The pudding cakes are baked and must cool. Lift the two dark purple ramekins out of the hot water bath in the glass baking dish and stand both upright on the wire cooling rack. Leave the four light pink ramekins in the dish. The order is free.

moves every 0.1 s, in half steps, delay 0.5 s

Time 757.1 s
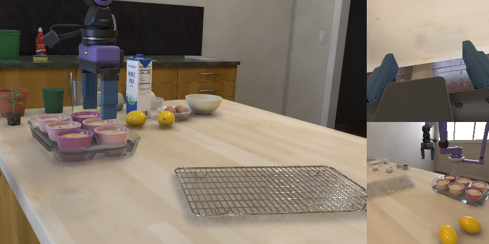C513 R461545454500600500553500415094e416447425

hold
R496502508500496500500
R490504519500492500500
R481506537500484500500
R472510557500476500500
R466514570500472500500
R461514574500468500500
R460514576500466500500
R460514578501466502500
R460516578501468502500
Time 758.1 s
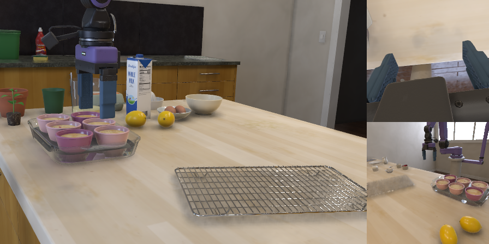C513 R457546460500600500561500420094e416447427

R462516578502468499500
R462520578502466499500
R462526576500466500500
R465534568501468502500
R471544555501472502500
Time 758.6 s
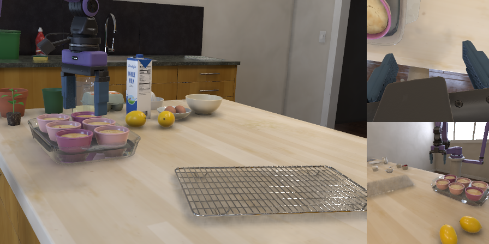C513 R447550481500600499582500443094e418447440

R481544537502480499500
R492534518502490499500
R496522508500496500500
hold
hold
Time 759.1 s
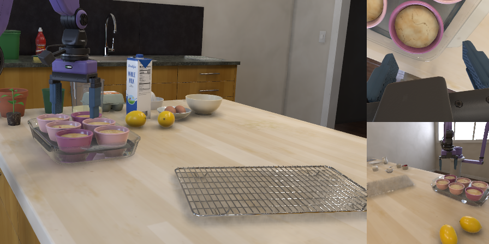C513 R436558501500600499596500471094e419450458

hold
hold
R502502499
R502508499
R500512500
